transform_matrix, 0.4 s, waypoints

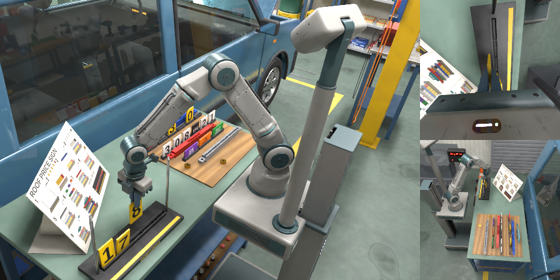R 377 388 1002, 0 0 -100, -100 2 0, 5. Base. Camera -256 1067 1905, 40 -72 -56, -84 -53 9
matrix: -0.015 -1.000 0.002 0.377 -1.000 0.015 -0.004 0.388 0.004 -0.002 -1.000 1.002; gripper: 0.005
base: 0.000 0.000 0.000

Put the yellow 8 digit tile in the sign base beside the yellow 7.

matrix: -0.007 -1.000 0.000 0.355 -1.000 0.007 -0.007 0.414 0.007 -0.001 -1.000 0.963; gripper: 0.000
